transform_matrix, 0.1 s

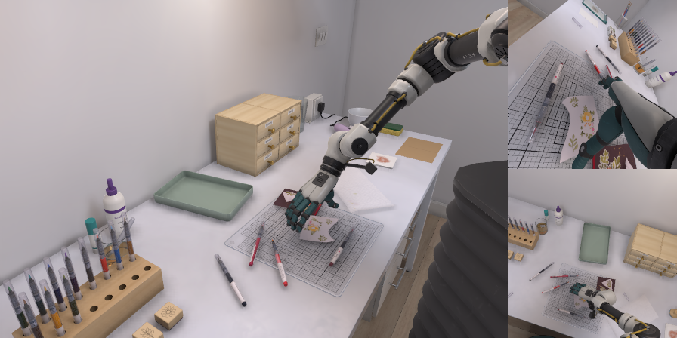R 253 -434 37, 1 1 -100, 85 52 1, 96, tips 15 -36 106, 21 130 107, 4 130 108, -13 130 104, -30 123 86. Camera 582 357 648, -17 -87 -47, -98 19 0
matrix: -0.522 0.853 0.009 0.253 0.853 0.522 0.006 -0.434 0.001 0.011 -1.000 0.037; gripper: 0.096; thumb: 0.015 -0.036 0.106; index: 0.021 0.130 0.107; middle: 0.004 0.130 0.108; ring: -0.013 0.130 0.104; little: -0.030 0.123 0.086

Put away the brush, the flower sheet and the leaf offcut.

matrix: -0.515 0.857 0.010 0.248 0.857 0.515 0.008 -0.437 0.002 0.013 -1.000 0.033; ring: -0.012 0.131 0.104; little: -0.030 0.125 0.083
